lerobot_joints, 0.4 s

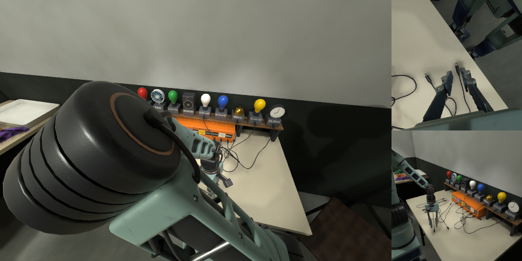R joints -91 38 -67 141 47 41 99, 264 114 887, -7 -16 -98, -92 38 0, 26. Torso joints 371. Base. Camera 1 150 1512, 72 14 -68, 19 -98 0
{"j1.pos": -91.5, "j2.pos": 38.3, "j3.pos": -66.8, "j4.pos": 141.4, "j5.pos": 46.9, "j6.pos": 40.5, "j7.pos": 98.8, "grip.pos": 19, "t1.pos": 370.9, "forward.pos": 0.0, "left.pos": 0.0, "turn_left.pos": 0.0}

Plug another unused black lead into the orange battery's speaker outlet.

{"j1.pos": -85.7, "j2.pos": 41.8, "j3.pos": -59.5, "j4.pos": 141.5, "j5.pos": 54.9, "j6.pos": 37.3, "j7.pos": 94.2, "grip.pos": 19, "t1.pos": 370.7, "forward.pos": 0.1, "left.pos": 0.0, "turn_left.pos": 0.0}
